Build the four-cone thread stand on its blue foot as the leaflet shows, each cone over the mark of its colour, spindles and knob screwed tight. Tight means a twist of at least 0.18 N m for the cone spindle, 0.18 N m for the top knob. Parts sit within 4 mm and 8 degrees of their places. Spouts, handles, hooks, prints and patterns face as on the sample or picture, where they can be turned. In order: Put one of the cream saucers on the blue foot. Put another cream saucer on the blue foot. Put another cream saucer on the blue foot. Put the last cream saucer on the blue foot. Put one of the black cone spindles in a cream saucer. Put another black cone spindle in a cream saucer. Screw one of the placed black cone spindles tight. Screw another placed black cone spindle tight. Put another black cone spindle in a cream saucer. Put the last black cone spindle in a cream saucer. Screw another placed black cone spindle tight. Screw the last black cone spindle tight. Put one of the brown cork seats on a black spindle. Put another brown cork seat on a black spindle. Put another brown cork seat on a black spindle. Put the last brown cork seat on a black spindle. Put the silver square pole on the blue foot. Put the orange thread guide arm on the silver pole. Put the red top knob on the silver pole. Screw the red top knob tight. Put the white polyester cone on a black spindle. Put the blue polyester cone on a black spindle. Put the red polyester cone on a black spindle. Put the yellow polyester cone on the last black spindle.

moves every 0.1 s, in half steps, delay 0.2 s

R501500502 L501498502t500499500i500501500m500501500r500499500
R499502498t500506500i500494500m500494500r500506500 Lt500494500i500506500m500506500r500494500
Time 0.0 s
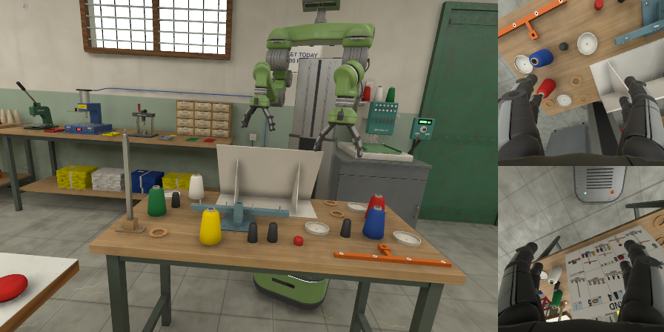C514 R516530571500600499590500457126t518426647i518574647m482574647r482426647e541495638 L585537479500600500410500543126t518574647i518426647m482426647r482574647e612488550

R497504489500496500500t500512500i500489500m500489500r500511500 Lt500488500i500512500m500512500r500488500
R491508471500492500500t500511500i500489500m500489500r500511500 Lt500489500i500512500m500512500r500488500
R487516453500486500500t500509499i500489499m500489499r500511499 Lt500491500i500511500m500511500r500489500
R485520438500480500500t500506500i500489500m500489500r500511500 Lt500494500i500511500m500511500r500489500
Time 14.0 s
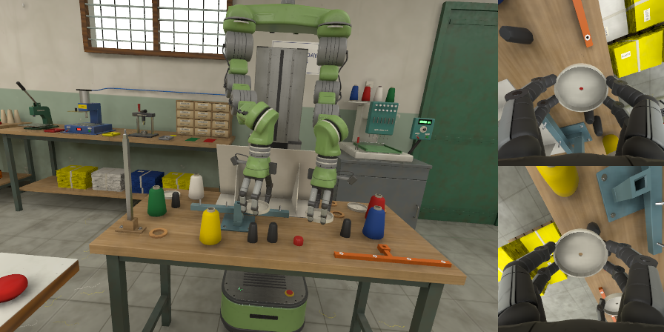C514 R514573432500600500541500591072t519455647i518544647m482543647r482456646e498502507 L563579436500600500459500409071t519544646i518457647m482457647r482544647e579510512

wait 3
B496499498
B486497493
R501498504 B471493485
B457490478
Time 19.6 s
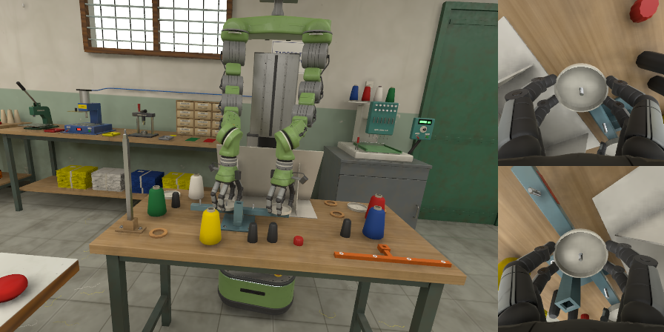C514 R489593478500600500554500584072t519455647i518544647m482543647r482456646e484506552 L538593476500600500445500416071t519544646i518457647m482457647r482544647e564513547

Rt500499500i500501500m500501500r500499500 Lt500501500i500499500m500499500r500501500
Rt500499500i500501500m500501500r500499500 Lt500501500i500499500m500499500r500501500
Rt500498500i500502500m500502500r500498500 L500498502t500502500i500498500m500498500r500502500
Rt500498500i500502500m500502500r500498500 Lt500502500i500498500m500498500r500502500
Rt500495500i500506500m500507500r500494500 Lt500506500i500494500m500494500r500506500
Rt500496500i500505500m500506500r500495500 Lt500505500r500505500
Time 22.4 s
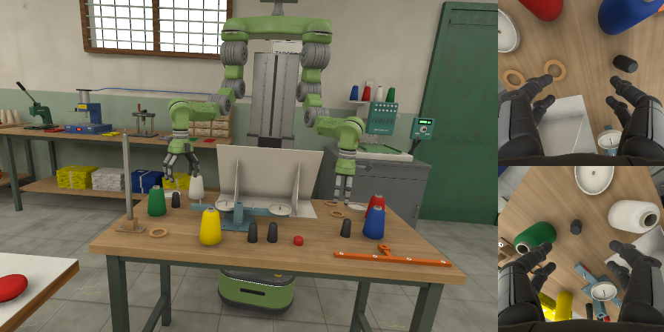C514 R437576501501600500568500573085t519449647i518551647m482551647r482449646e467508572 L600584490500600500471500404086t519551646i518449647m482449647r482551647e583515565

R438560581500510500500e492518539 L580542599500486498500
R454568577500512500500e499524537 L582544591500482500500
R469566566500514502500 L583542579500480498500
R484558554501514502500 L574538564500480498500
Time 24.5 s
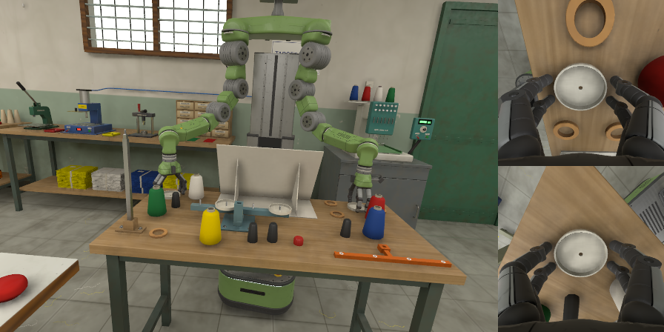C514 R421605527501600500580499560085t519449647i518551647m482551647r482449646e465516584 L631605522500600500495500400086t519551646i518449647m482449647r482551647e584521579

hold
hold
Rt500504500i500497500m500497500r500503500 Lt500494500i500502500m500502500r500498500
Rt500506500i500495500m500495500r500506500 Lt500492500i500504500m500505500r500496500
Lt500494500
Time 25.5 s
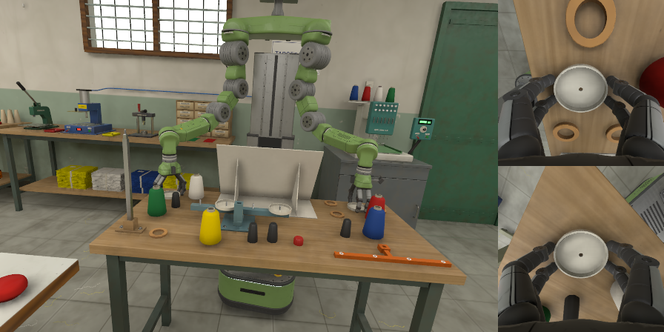C514 R421606527500600500580500560075t519454647i518546647m482546647r482454646e466517584 L631606522500600500495500400075t519545647i518454647m482454647r482546647e583521579

Rt500506500i500490500m500490500r500511500 Lt500494500i500507500m500509500r500493500
Rt500510500i500485499m500485499r500516499 Lt500490500i500513499m500514499r500487499
Lt500490500i500515499m500515499r500485499
Rr500517499 Li500513499
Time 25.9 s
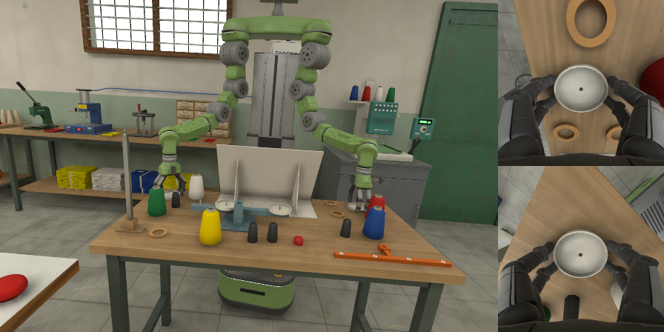C514 R421605527500600500580500560074t519454647i518544647m482544647r482454647e466517584 L631606522500600500495500400074t519546647i518455647m482454647r482546647e583521579

Rr500516499 L500498502r500485499
R501498502 L500488502
R501492502 L498476501
R500480502 L495456497i500513499
R498470500500498500500 L486440490500498500500
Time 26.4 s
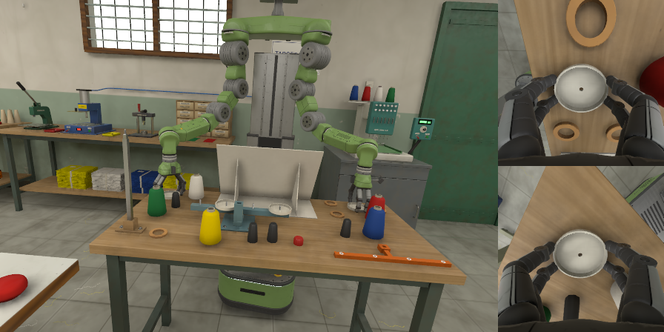C514 R421605527501600500580499560072t519455647i518543647m482543647r482455647e466517584 L631604522500600500495500400071t519544647i518457647m482456647r482545647e583521579

R501466496500490500500 L462432478500494500500
R503462488500484500500 L441430462500492500500
R504452474500484500500 L429432439502492500500
R507444465500488500500 L425436421501494502500
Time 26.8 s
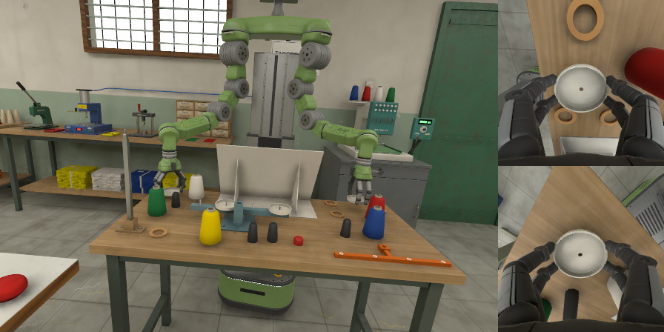C514 R421600527500600500578499562072t519455647i518543647m482543647r482455647e466516585 L627594519501600500497500400071t519544647i518457647m482456647r482545647e581519581

R509442457500492500500 L424442408500494502500
R514444454 L427444405500494502500
R521448452 L426446403
R527456451 L423450404500496502500
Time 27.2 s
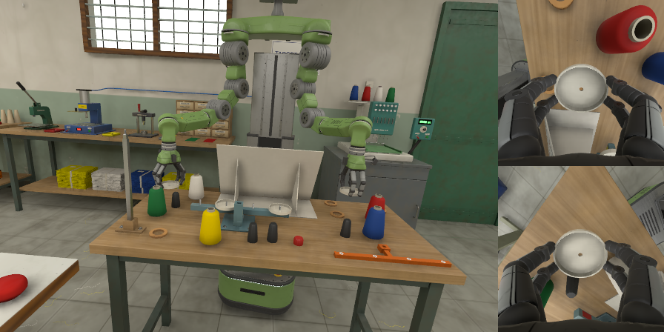C514 R422590520500600500572500569071t519455647i518543647m482543647r482455647e466513582 L612581504501600500502500400071t519544647i518457647m482456647r482545647e582516575

R538466450500498498500 L413460414
R547472446 L399470425498496501500
R557480446 L386486444
R563488448498498500500 L377500463500498502500
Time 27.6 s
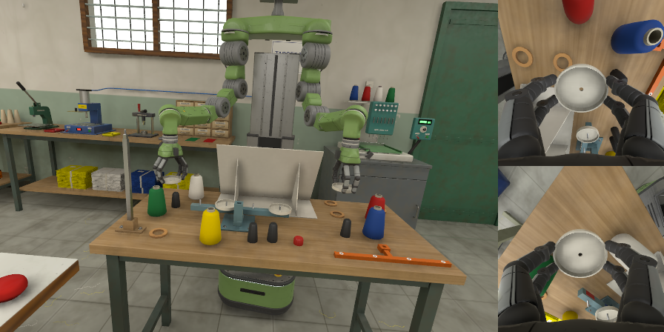C514 R429580508500600501571499570071t519455647i518543647m482543647r482455647e466509574 L593571483501600501505501400071t519544647i518457647m482456647r482545647e581512557

R563494448498496500500 L374516484500498502500
R563496446498494500500 L372526498
R561500447498490500500 L372532507
R556506450500484500500 L372532507500498502500
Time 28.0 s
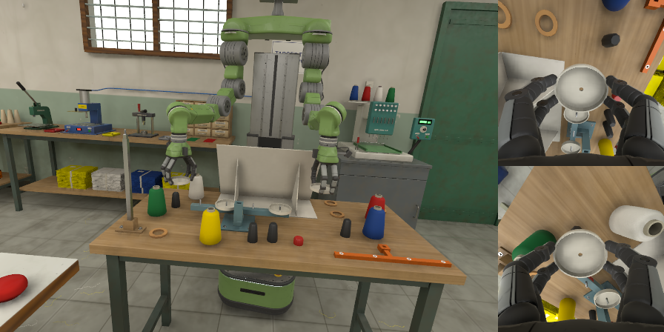C514 R442578497500600500570500572071t519455647i518543647m482543647r482455647e469508568 L568572476501600501507501400071t519544647i518457647m482456647r482545647e574512552

R551514453500482500500 L372534509500496502500
R550518459498482500500 L372534509500496502500
R545520468499484498500 L376532508498496501500
R539518475499488498500 L383530507498496501500
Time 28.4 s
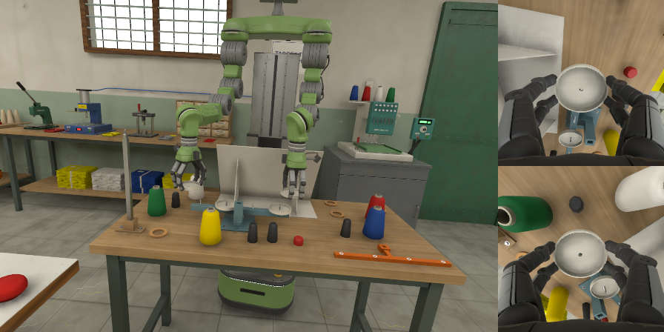C514 R453581486500600501562499579071t519455647i518543647m482543647r482455647e471506560 L542578476501600501509501400071t519544647i518457647m482456647r482545647e565512548

R532514481498492500500 L401526508500496502500
R528512488498494500500 L422520507499496504500
R518508492 L447514505
R513504497 L470508505
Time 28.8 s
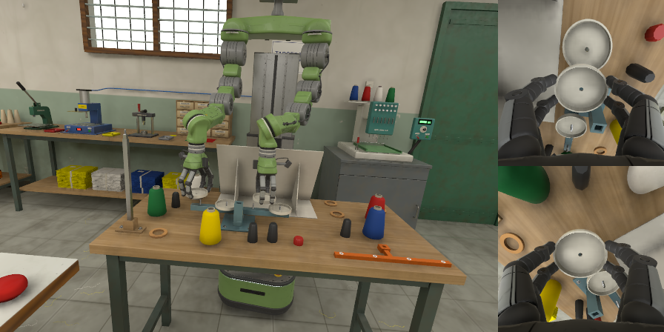C514 R460584481501600501556499583071t519455647i518543647m482543647r482455647e473505556 L521584477502600501511501401071t519544647i518457647m482456647r482545647e556510544

L487502503
R504498501
hold
hold
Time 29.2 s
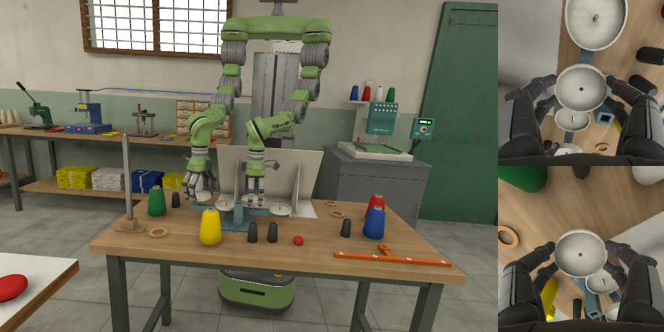C514 R463586480501600500554500584071t519455647i518543647m482543647r482455647e474505555 L513586478500600500512500401071t519544647i518457647m482456647r482545647e552509543

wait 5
L503498503
hold
hold
hold
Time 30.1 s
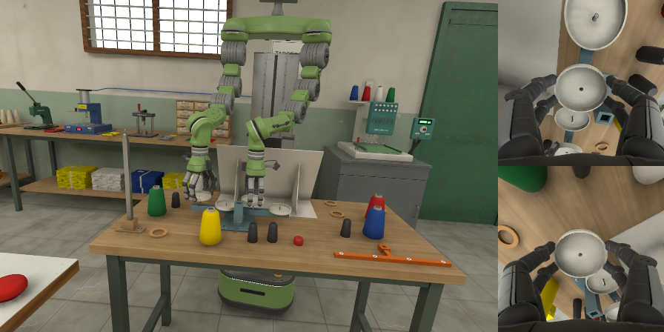C514 R463586480501600500555500584071t519455647i518543647m482543647r482455647e474505555 L513586478500600500512500401071t519544647i518457647m482456647r482545647e552509543

R502500500 L504500501
R504502501500498502500 L506504501500498498500
R505506503 L505506503
R505508505 L503508503
R503508503 L503508503
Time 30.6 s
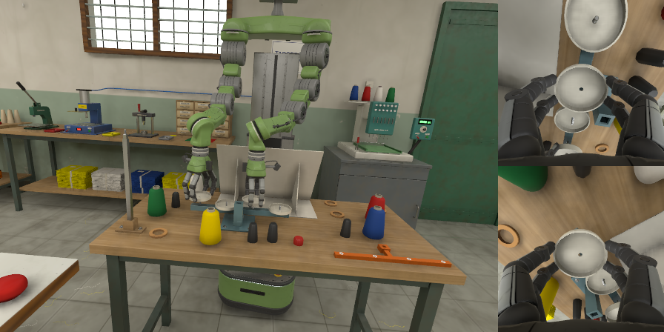C514 R463586480500600500554500584071t519455647i518543647m482543647r482455647e474505554 L513587478501600500513500401071t519544647i518457647m482456647r482545647e553509543

R501508502 L504508501
R500510502 L501508502
R500510502 L501510502
R501510502 L501510502
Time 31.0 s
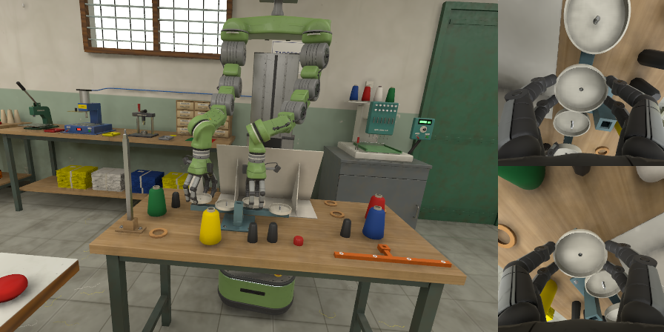C514 R463589480500600500554500584071t519455647i518543647m482543647r482455647e474506554 L514589478501600500513500401071t519544647i518457647m482456647r482545647e552509542

R501510502 L502510500
R501508502 L501508502
R501508502 L501508502
R501510502 L501508502
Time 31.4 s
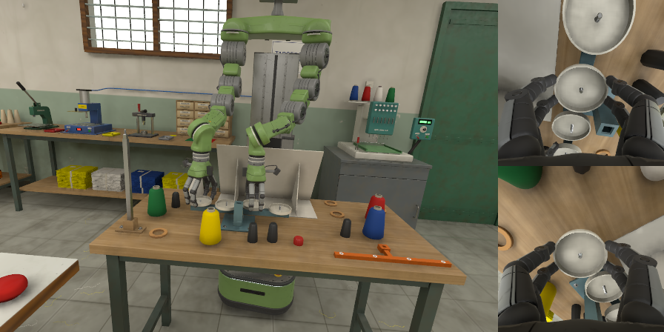C514 R463591480500600500554500584071t519455647i518543647m482543647r482455647e474506554 L514591478501600501513501401071t519544647i518457647m482456647r482545647e552509542

R501508502 L501508502
R501504502
L501502502
hold
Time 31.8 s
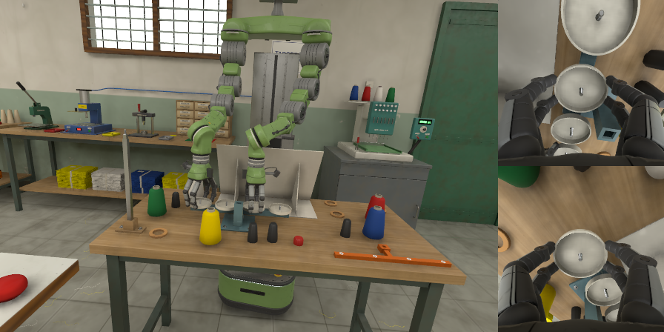C514 R463593480500600500554500584071t519455647i518543647m482543647r482455647e474506553 L514593478501600501513500401071t519544647i518457647m482456647r482545647e552509541

hold
R500500502502500500500t499506499i501490499m501490499r501512499 Lt500494499i500510499m500510499r500489499
Rt500502500i500497500m500497500r500504500 Lt500498500i500503500m500503500r500496500
R501500502t500499500i500501500m500501500r500499500 Lt500501500i500499500m500499500r500501500
Rt500498500i500501500m500501500 Lt500501500i500499500m500499500r500501500
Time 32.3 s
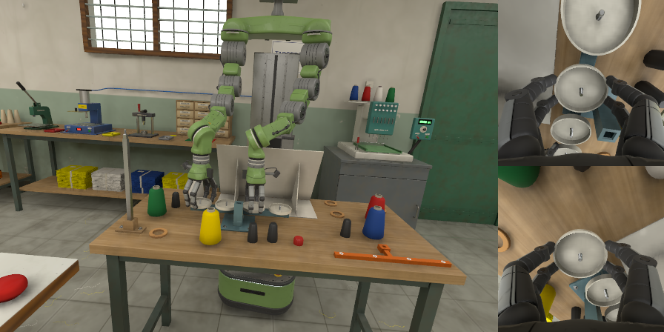C514 R463593480500600500554500584072t519455647i518543647m482543647r482455647e474506552 L514593478501600500513500401072t519544647i518457647m482456647r482545647e552509541

Rt500498500i500502500m500502500r500498500 Lt500502500i500498500m500498500r500502500
Rt500498500i500502500m500502500r500498500 Lt500502500i500498500m500498500r500502500
Rt500495500i500507500m500507500r500495500 Lt500505500i500494500m500495500r500505500
Rt500496500i500506500m500506500
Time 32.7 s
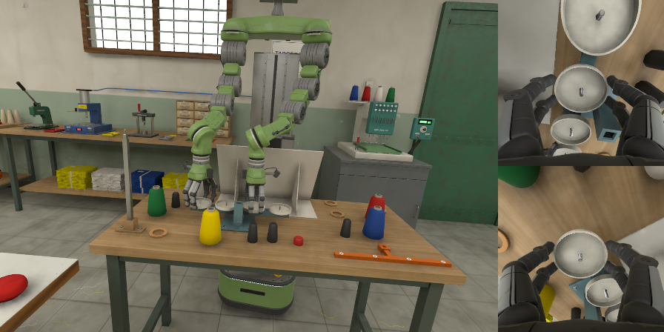C514 R463593480500600501554499584076t519453647i518545647m482545647r482453647e474506552 L514593478501600500513500401076t519546647i518455647m482454647r482547647e552509541

Rt500498500r500497500 Lr500502500
hold
hold
hold
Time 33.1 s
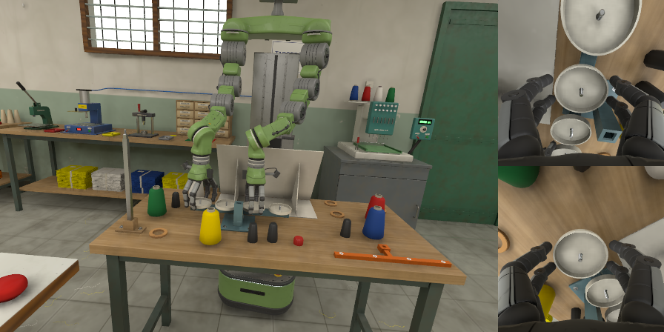C514 R463593480500600501554500584085t519449647i518551647m482551647r482449647e474506552 L514593478501600500513500401085t519551647i518449647m482449647r482551647e552509541

R501496502 L502496500
R501488502
R500478502 L501494502
R496462507500494500500 L501492502
R492448515500486500500e497490518 L501490502e499500498
R480442530500474500500 L501488502
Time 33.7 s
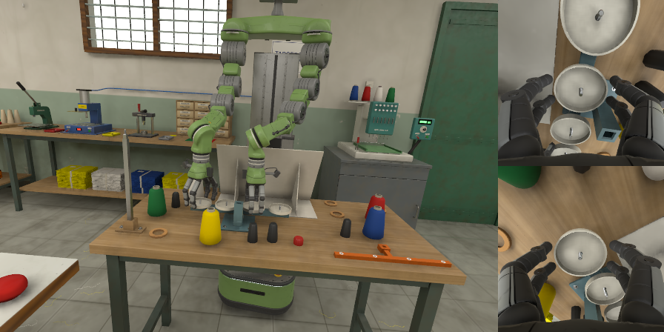C514 R463590480500600500554500584086t519449647i518551647m482551647r482449647e474506554 L514593478501600500513500401086t519551647i518449647m482449647r482551647e552509542

R465442547500464500500 L501484502
R452444568500452500500 L503480503
R439446584502446500500 L501474502
R431458594502450500500 L500472502
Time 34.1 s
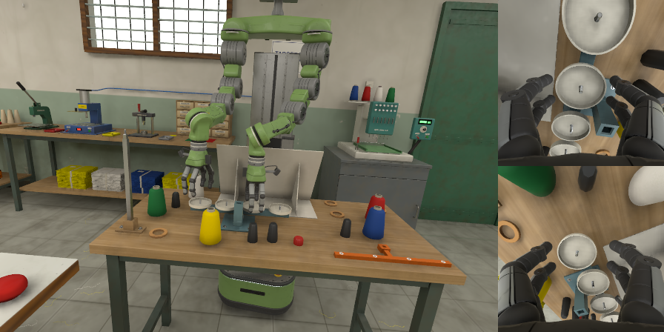C514 R458579487500600500535500594086t519449647i518551647m482551647r482449647e473506565 L514590478501600501513500401086t519551647i518449647m482449647r482551647e552510542

R425472601502456500500 L501472504
R420492603502458500500 L502470500
R418510603502454500500 L502470500
R419524601502450500500 L502472500
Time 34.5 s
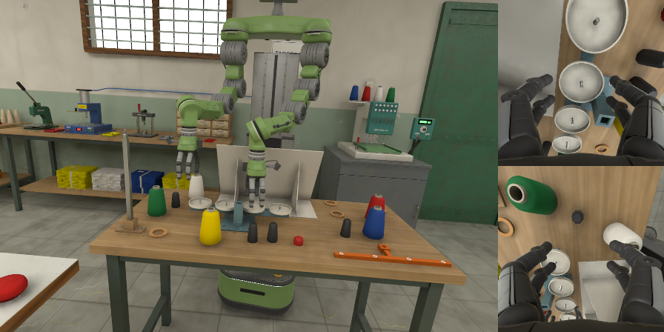C514 R445571503500600499505501600086t519449647i518551647m482551647r482449647e472506576 L514586478501600500513500401086t519551647i518449647m482449647r482551647e553510543

R421530598502446500500 L501476502
R429532591502448500500 L500478500
R439530584502452500500 L502482500
R454524569501460502500 L502484500
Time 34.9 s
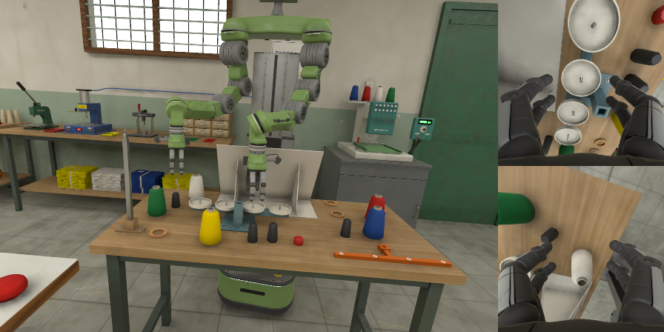C514 R426576526500600500466501594086t519449647i518551647m482551647r482449647e471506589 L514580478501600500513500401086t519551647i518449647m482449647r482551647e553509543

R465518555501466502500 L503488503
R478512538501478502500 L501492502
R488508524500486500500 L501494502
R497504512 L502496500
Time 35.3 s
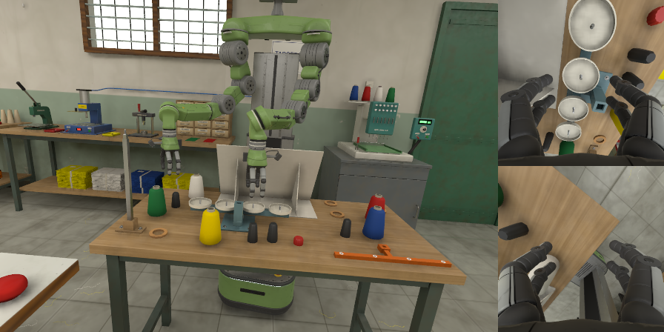C514 R417581538500600500442500582086t519449647i518551647m482551647r482449647e471507593 L514577478501600500513500401086t519551647i518449647m482449647r482551647e553509544

hold
R501498502
hold
hold
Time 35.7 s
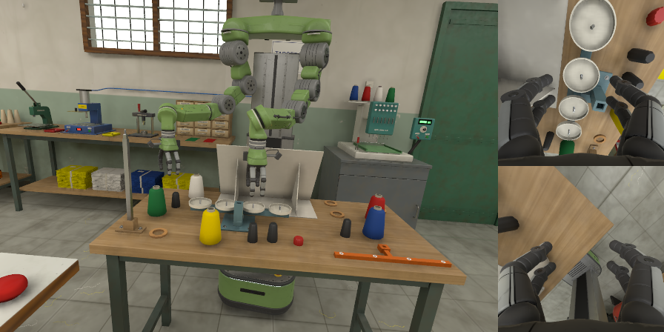C514 R416582540500600500439500579086t519449647i518551647m482551647r482449647e471507593 L514576478501600500513500401086t519551647i518449647m482449647r482551647e553509544

B506504500
B517512500
B530522499
B540529499
B547534499
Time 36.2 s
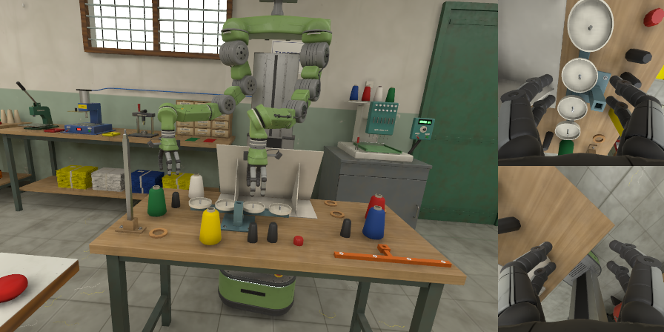C514 R416581539501600499439501579086t519449647i518551647m482551647r482449647e472507590 L514576476501600500513500401086t519551647i518449647m482449647r482551647e554508540

B550536500
Re497490497 Le500490502 B549535499
B544532499
B537526499
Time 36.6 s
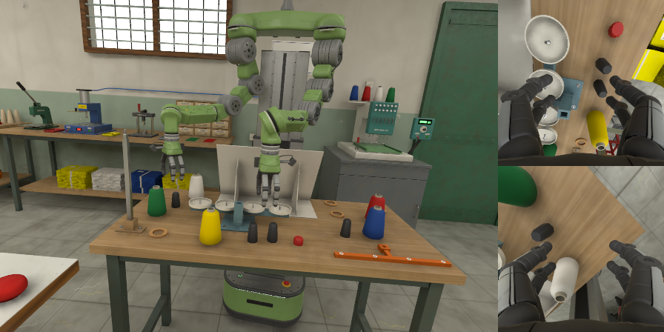C514 R427582517500600500439500579086t519449647i518551647m482551647r482449647e482507570 L525577454501600501513501401086t519551647i518449647m482449647r482551647e564509520

B526519500
B514510500
R499500506500500500500
hold
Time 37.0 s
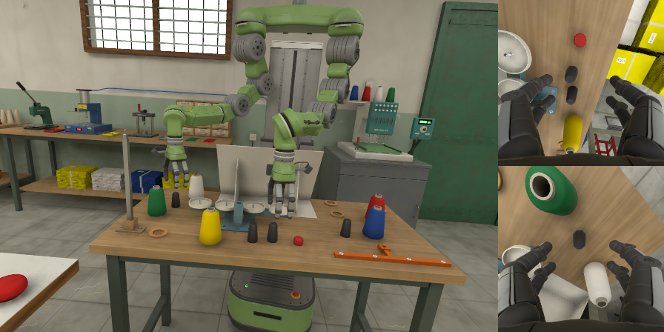C514 R435582499500600500439500580086t519449647i518551647m482551647r482449647e491506552 L533577435500600501513501401086t519551647i518449647m482449647r482551647e573508502

hold
hold
hold
R503498495
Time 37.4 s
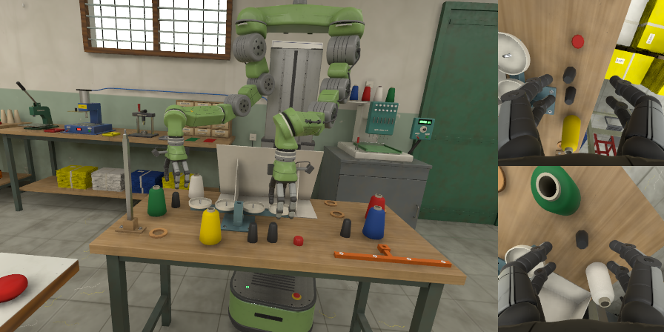C514 R435582500500600500439500580086t519449647i518551647m482551647r482449647e490506552 L532576437501600500512500401086t519551647i518449647m482449647r482551647e572508502

hold
hold
hold
hold
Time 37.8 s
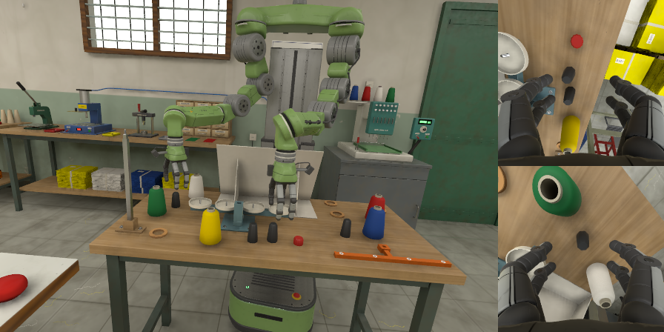C514 R435582499500600501439499579086t519449647i518551647m482551647r482449647e490506551 L533577435501600501513501401086t519551647i518449647m482449647r482551647e572508501

R501502502t500506500i500497500m500497500r500503500 L500504506500496500500t499495500i500503500m500503500r500497500
R502506500t500511500i500491500m500491500r500509500 L498512510500490500500t499489500i500508500m500509500r500492500
R501512502t500513500i500488500m500488500r500512500 L496524517500478502500t500487500i500512500m500512500r500488500
R499518504t500508500i500488500m500488500r500512500 L492532523500466502500i500512500m500512500r500488500
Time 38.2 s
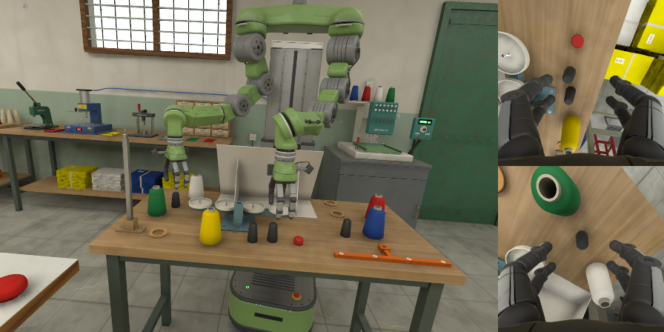C514 R435582499500600500439500580081t519452647i518550647m482550647r482450647e490506551 L533577436501600500514500401082t518548647i518450647m482450647r482550647e572508502

R500522506i500488500m500488500r500512500 L491540529500462500500i500512500m500512500r500488500
R501520504t500506500i500488500m500488500r500512500 L488538530498466500500t500494500i500512500m500512500r500488500
R501516504t500511500i500488500m500488500r500512500 L494530525498474501500t500489500i500512500m500512500r500488500
R500508502t500512500i500489500m500489500r500511500 L497520518500484502500t500488500i500511500m500511500r500489500
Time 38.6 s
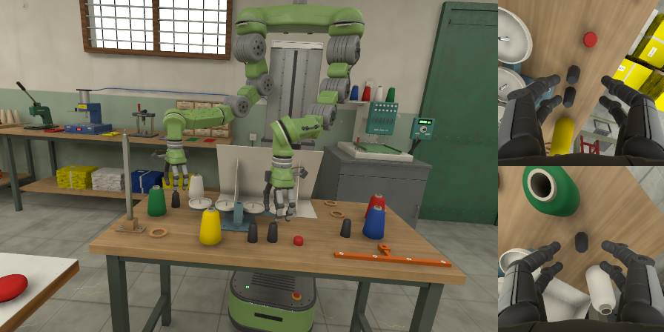C514 R435585500500600501439500580059t519462647i518537647m482537647r482463647e490507551 L531583440500600500533500406059t519538647i518463647m482463647r482537647e572511504

Rt500507500i500495500m500495500r500505500 L500508508t500495500i500506500m500505500r500494500
Rt500506500i500496500m500496500r500504500 L501502502500498500500t500495500i500504500m500504500r500496500
Rt500504499i500495499m500495499r500505499 Lt500496499i500506499m500505499r500494499
Rt500502500i500498500m500498500r500502500 Lt500497500i500501500m500501500r500499500
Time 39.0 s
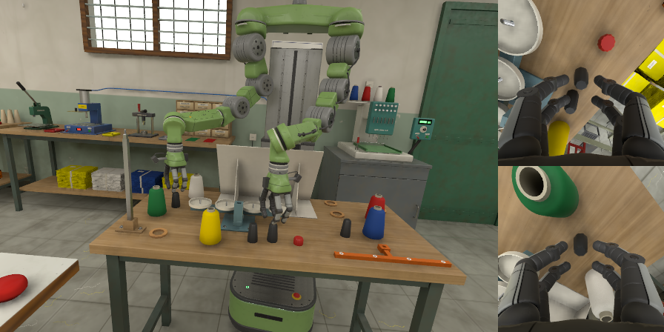C514 R434588500500600500439500580035t519474647i518525647m482525647r482475647e490508551 L529588444500600500545500411035t519526647i518475647m482475647r482525647e573513507

R501500502498500500500
L501498502
R503498503m500501500r500499500 Li500499500r500501500
hold
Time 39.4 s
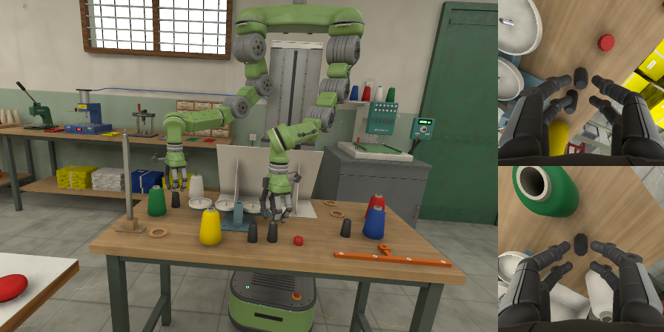C514 R434588500500600500439500580029t519477647i518522647m482522647r482478647e490508551 L529588444500600500546500411030t519523647i518477647m482477646r482522647e573513507

hold
hold
R502498500 L502498500
R502498499
hold
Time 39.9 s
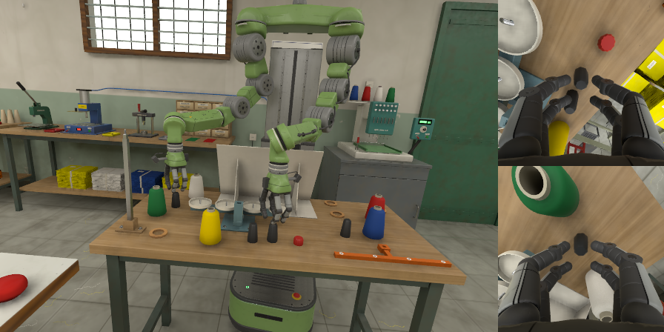C514 R435588500500600500439500580030t519477647i518523647m482523647r482477647e490508551 L529588443500600500546500411030t519523647i518477647m482477647r482523647e573513506

hold
R503498503
hold
R501502502 L504504501
R502510500 L504510501
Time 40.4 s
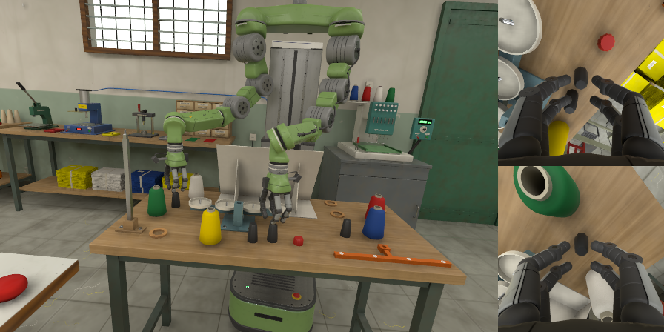C514 R435588500500600500439500580030t519477647i518523647m482523647r482477647e490508551 L529588443500600500546500411030t519523647i518477647m482477647r482523647e573513506

R502520500 L502520500
R502530500 L502530500
R501536502 L501538502
R501538502 L503540503
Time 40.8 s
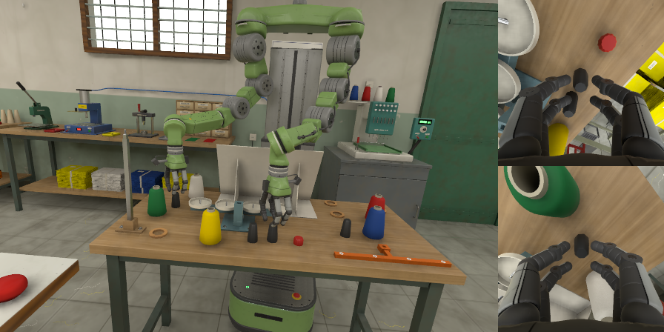C514 R435591500500600500439500580030t519477647i518523647m482523647r482477647e489509551 L529591443500600500546500411030t519523647i518477647m482477647r482523647e572513506

R501536502500502502500 L503536503500500502500
R501532502 L504532501
R502524500 L502524500
R502516500 L502516500
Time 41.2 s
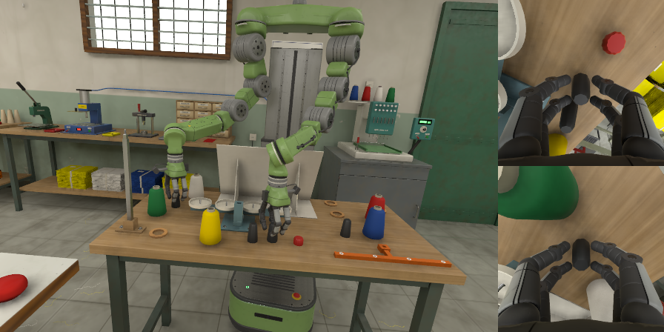C514 R435600500500600500440500580030t519477647i518523647m482523647r482477647e488511550 L530600444500600500546500411030t519523647i518477647m482477647r482523647e571513504

R502510500 L501510502
hold
hold
hold
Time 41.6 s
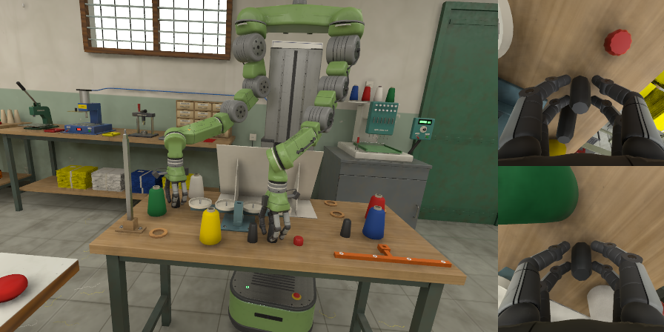C514 R434603500500600500440500580030t519477647i518523647m482523647r482477647e488512549 L530603443500600500546500411030t519523647i518477647m482477647r482523647e571513503

Rt500506500i500495500m500495500r500505500 Lt500494500i500505500m500505500r500495500
hold
Rt500506500i500495500m500495500r500505500 Lt500494500i500505500m500505500r500495500
Rt500506500i500495500m500495500r500505500 Lt500494500i500505500m500505500r500495500
Rt500505500i500495500m500495500r500505500 Lt500494500i500505500m500505500r500495500
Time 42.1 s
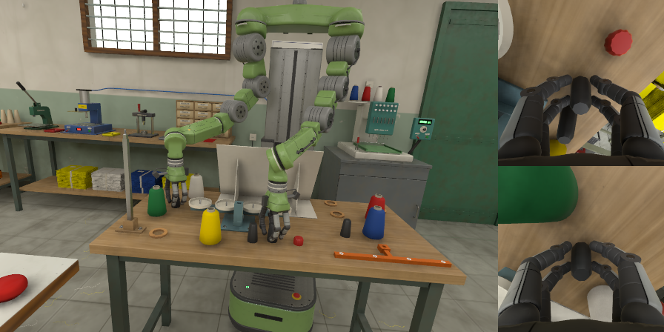C514 R435603500500600500440500580022t519481647i518520647m482520647r482480647e488512549 L530603444500600500546500411023t519519647i518480647m482480647r482520647e571513503

Rt500506500i500495500m500495500r500505500 Lt500494500i500505500m500505500r500495500
Rt500506500i500494500m500495500r500505500 Lt500497500i500505500m500502500r500495500
Rt500503498i500495498m500495498r500505498 Lt500500499i500501500m500500499r500495500
Rt500509495i500486493m500486494r500513494 Lt500495498i500505498m500506498r500495498
